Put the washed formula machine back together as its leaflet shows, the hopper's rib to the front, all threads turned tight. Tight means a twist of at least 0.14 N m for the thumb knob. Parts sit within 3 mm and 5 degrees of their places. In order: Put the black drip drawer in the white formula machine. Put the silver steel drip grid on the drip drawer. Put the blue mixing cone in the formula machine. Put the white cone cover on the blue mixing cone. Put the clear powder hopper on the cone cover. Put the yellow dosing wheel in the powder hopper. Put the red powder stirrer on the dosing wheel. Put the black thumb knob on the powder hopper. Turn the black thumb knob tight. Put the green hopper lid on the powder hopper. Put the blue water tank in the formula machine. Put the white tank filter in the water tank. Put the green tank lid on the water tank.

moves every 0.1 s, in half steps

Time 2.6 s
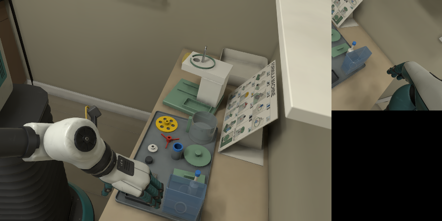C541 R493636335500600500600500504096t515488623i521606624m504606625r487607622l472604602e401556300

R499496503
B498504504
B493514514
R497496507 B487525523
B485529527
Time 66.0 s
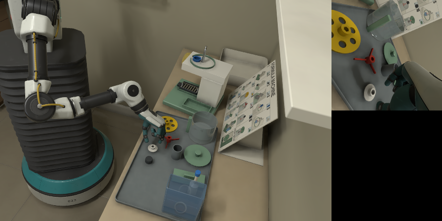C541 R509697430500591459600499498022t515521625i515573625m507544574r490540566l478539559e409656422

hold
hold
hold
R499506503t500504499i500499500
R499520503t500508498i500494499m500500499r500500498l501501499
R499530503t500503500i500499500m499500500r500500499l501500500
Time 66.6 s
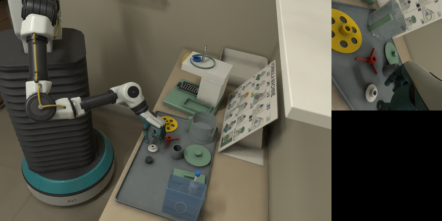C541 R509699430499591459600499498018t515525624i515571625m507544574r490540566l479539559e409659425

R499530503t501506499i501494499m500500499r500500499l500500499
R499524503t500499500i500499500m500500501r500500501l500500501
R499518503t500505499i500494499m500500499r500500499l500500499
Rt500496501i499502501m500500501r500500501l500500501
R498500501
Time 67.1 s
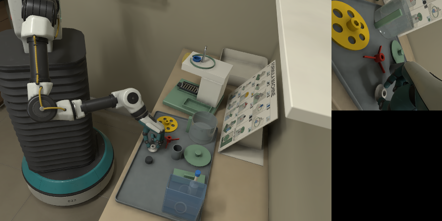C541 R509706431500591459600499498012t515529623i516566625m506544573r490540565l479539559e407663430

hold
Rt500504500i500495500
hold
Rt500505500i500494500
Rt500504500i500495500
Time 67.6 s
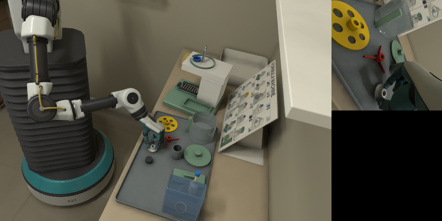C541 R509705430500591459600499498010t515529624i515564626m506544574r490540566l478539560e407663429

Rt500504500i501494500
Rt500502499i501496499
Rt500506498i501493497m500500498r500500498l501500498
Rt501511496i502488495m500500497r500500497
Rt501513496i502488496m500500497r500500497l501500497
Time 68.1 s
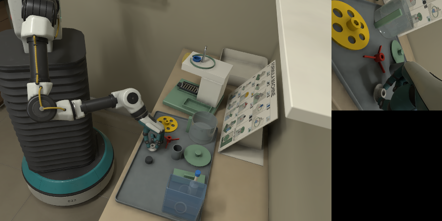C541 R509705430500591459600499498009t515529624i516562625m507544573r490540565l479539558e407663429

Ri502487496m500500497r500500497
Rt501514496m500500497r500500497l501500497
Rm500500497r500500497
Rm500500497r500500497l500500498
R501490502m500500497r500500497l500500498
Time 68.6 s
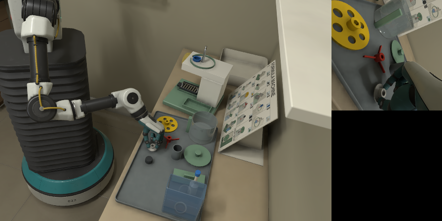C541 R509705430500591459600499498009t515529624i516562625m507544568r490540560l479539554e407663429

R502474503m500500497l500501498
R508458516m500500497r500501498
R518448536500496500500
R523444556502490499500m500501498r499501499l500501499
R527436573503482498500
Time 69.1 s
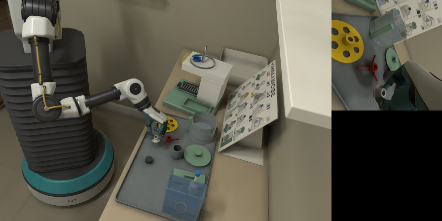C541 R512696437501592460600499501009t515529624i515562625m507544564r490541558l479540552e412664432

R525432581505476497500r500501499
R521432586507470496500
R517434584506466494500m500500499r500501499l500501499
R515434585506464494500
R515434588506464494500
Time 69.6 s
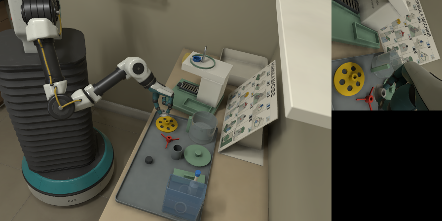C541 R518679459515593466596494528010t515529624i515562625m507545563r490542556l478542551e421670443

R516436589506466494500r500501499
R516436589505466492500
R518436590501466494500
R520438589501466497500
R521442591497468499500
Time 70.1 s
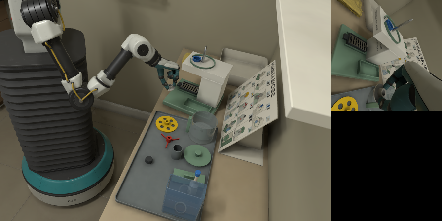C541 R524663482529593476582489556010t515529624i515562625m507545562r490543556l478542551e436674466

R523444589494470499500
R529446592494470499500
R534448592493470500500
R537452590491470501500
R545460587491470501500
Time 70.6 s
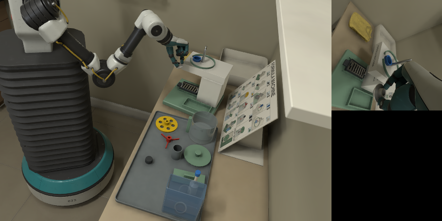C541 R533650506535591479564493577010t515529624i515562625m507545562r490543556l478542551e451665496

R553468585493470500500
R560476578493474500500
R564486569494482499500
R563498555496488498500
R557508538499494498500
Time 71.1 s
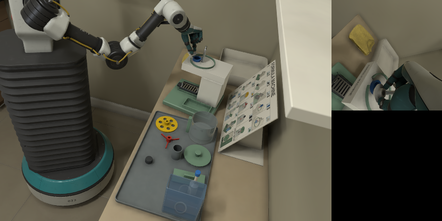C541 R549646525538590481547499588010t515529624i515562625m507545562r490543556l478542551e462651509

R539514521
R519520507
R504518502
hold
hold
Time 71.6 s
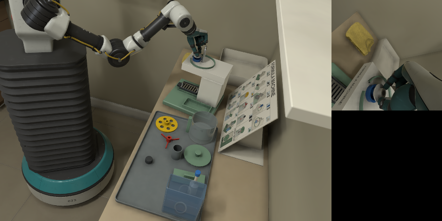C541 R555650528539590481546499589010t515529624i515562625m507545562r490543556l478542551e463649510

hold
hold
hold
R497496499
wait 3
R497498502
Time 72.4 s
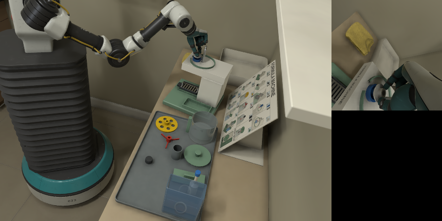C541 R555650528539590481546498589010t515529624i515562625m507545562r490543556l478542551e463649509

R496500500501500497500
R496502500500500496500
R498504501
R498504501
R497508502
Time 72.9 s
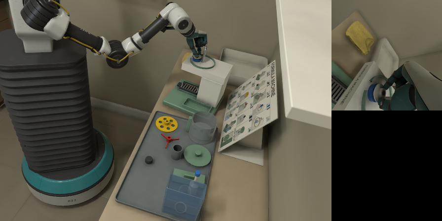C541 R555652527541589481546498589010t515529624i515562625m507545562r490543556l478542551e462651509

R497508502
R497506502
R498504501t501505499i501496499
Rt499495503i499505503m499498512r500498510l501497509
Rt499495503
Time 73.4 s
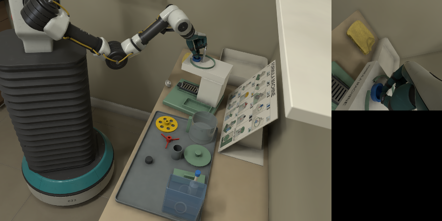C541 R555654527540589481546498589000t515538623i517554624m506543569r490541561l479539555e461652509

Rt499498502i499502502
Rt500503501i500498501m500501503l500500502
Rt500505500i500496500
Rt500505500i500495500
Rt500502499i500497499
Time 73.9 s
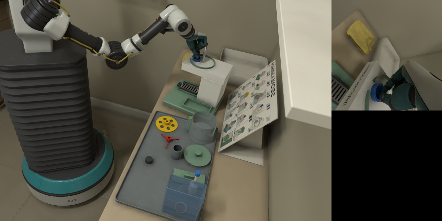C541 R555654527540589481546498589000t515540625i516553626m506544575r490541566l479539559e461652509

Rt501507498i502492498m500500498r500500499l500500499
Rt501514496i502486495m500500497r500500497l500500497
Rt501510497i501493497m500500497l501500497
Rt500506499i500497499m500500497r500500497
Rt501505498m500500497r500500497l500501498
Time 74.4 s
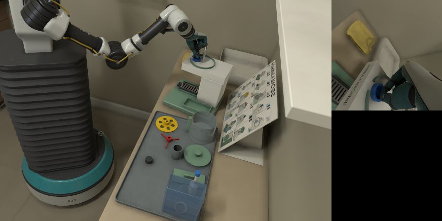C541 R555654527540589481546498589000t514541625i516552626m506544571r490541562l479539556e461652509

Ri501495498m500500497r500501498
hold
hold
Rt501502499i501498499
Rt500493500i499507501m500500503r499500502l500500502
Rt500485500i498516501m500500505r499500503
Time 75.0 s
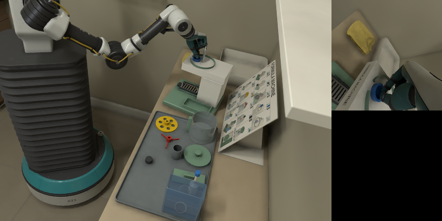C541 R555654527540589481546498589000t515540624i517553626m506544569r490541561l479540555e461652509

Rt500484500i498518500m500500505r500501503
Ri499512499m500500502r500500502l500500502
Rm500500501r500500502
Rm500500501
Rr500499501l501500501
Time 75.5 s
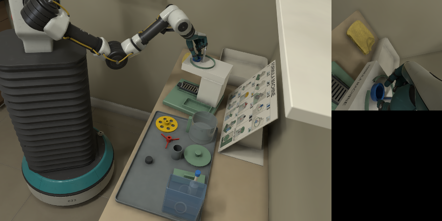C541 R555654527540589481546498589018t515524624i515570625m506544574r490541565l478540559e461652509

R497486502r500499501
R497470502t500501500
R487456499l500499501
R471454492501500502500t500497500i500503500
R459456472505504504500t500485500i500515500
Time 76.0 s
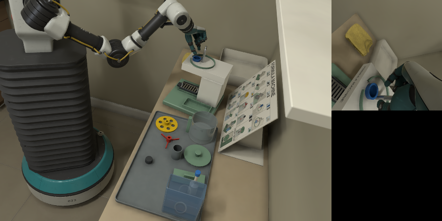C541 R551646526540590482546497589020t515523624i515572625m506544574r490540566l479539560e462650510

R450462446508508509500t500473500i500526500
R456478422513512513500t500468499i500531498
R469496401518514517500
R486512391521516518500
R499522390522518520500
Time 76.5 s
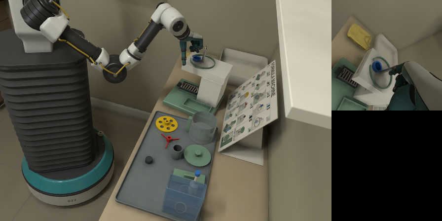C541 R543644503527596491558492581072t515488623i515606623m506544574r490540566l478539560e463655487

R512530394519522519500
R521536397517524520500
R527540403513524518500
R531542405511526517500
R534548408508528516500
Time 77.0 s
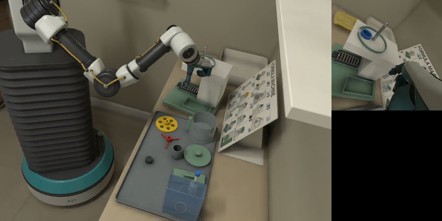C541 R550656477508600500576494565072t515488623i515606623m506544574r490540566l478539560e462651460

R539550412505532516500
R540554421502528511500
R539556431499522506500
R532556445498514504500
R523552462496506500500
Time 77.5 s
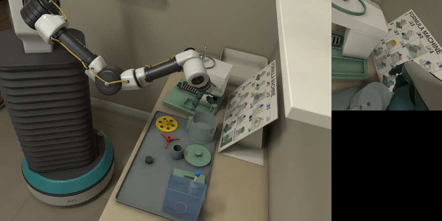C541 R559671458499600501587500549072t515488623i515606623m506544574r490540566l478539560e464646456

R513546480
R505534492
R499520498
R497506502
R497498502
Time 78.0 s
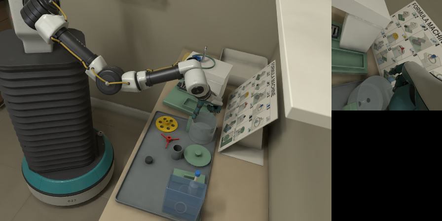C541 R561678456500600500587500549072t515488623i515606623m506544574r490540566l478539560e464646457

hold
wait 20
Rt500499500i500501500m500500501
Rt501493497i501508496m499504512r500500503l501500501
Rt500485492i503512493m498527534r498509529l501500515
Rt502481487i505518488m498564537r495544548l497521540
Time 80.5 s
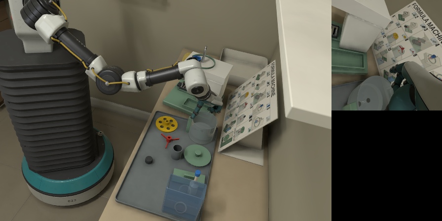C541 R561678456500600500587500549094t515477618i517615620m505557600r490543585l480537570e464646457

Rt500483487i505517487m499578520r494580536l492563538
Rt502490491m500556501r498574511l489583507
Rt499495495i501505495r502548491l493563484
Rm500510495r503518492l498528481
Rr502508495l501508492
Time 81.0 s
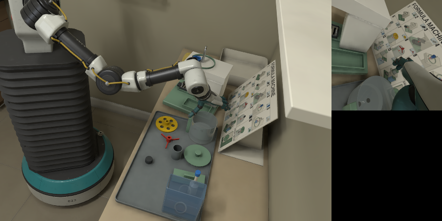C541 R561678456500600500587500549096t515464606i521629607m504628609r487628606l469623585e464646457

R497504502500502500500t499508507i500488510m500491509r501490508l503492508
R499518503t500512510i500488510m500489510
R499530503i500494505m500492506r500493506l502495505
R498536504t500505504i500497501r500497502l500499501
R497534502t500499499i500496502m500498500
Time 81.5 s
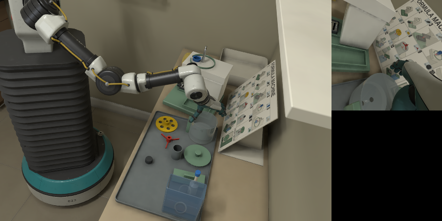C541 R561685456500600500588500548096t515475616i521619616m504620617r487619614l472614595e464647458

R497528502t500495497i500497502m500498502
R497514502t500500499
R497504502t500503502m500499501
hold
Rt500503501i500498501m500498500
Rt500508503i500493503m500495502r500492505l500493505
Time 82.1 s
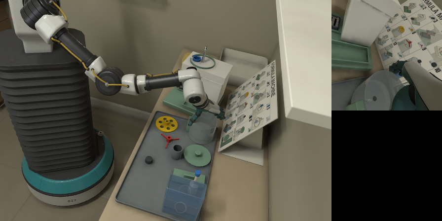C541 R561689456500600500588500548096t515476617i521616618m504617619r487618615l472615595e463648459

Rt500502502i500495503m500495503r500496503l500495504
Rt500503502r500495503l500495503
R497496502500502500500t500501501i500499502m500497503r500495503l500495503
Rt500502501i500497502m500496503l500495503
Rt500502501i500495503m500495503r500495503l500496503
